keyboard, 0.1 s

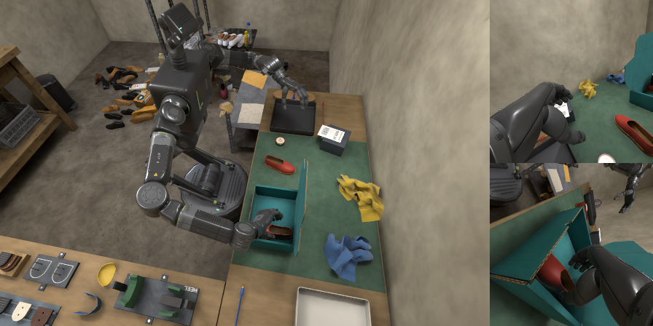R 61 919 339, 57 82 -7, 14 -1 99, 57, tips 15 9 124, 21 81 126, 4 81 126, -13 80 121, -27 81 110. L 184 767 855, 8 80 -60, -82 39 42, 74, tips 15 -2 125, 21 -91 125, 4 -91 126, -12 -92 122, -28 -92 108. Base. Camera 981, -4 81 58, 100 5 0

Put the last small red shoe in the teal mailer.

R> a2 r16 s1 i2 e2 j1 x13 little 0 2 0 L> a7 f5 s11 i3 e5 l4
